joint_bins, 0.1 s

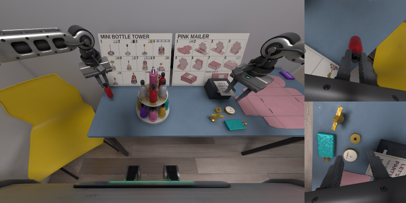R joints 114 69 -124 103 -84 77 -87, 419 -368 142, 0 0 -100, 89 45 0, 46. L joints 95 46 -103 91 -86 81 -108, 488 234 138, 0 0 -100, -46 89 0, 15. Torso joints 382. Base. Head 0 53. Camera 115 0 487, 61 0 -80, 0 -100 0

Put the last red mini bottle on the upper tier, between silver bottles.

128 128 128 128 128 128 128 106 134 125 132 129 133 136 132 22 128 128 128 128 128 128
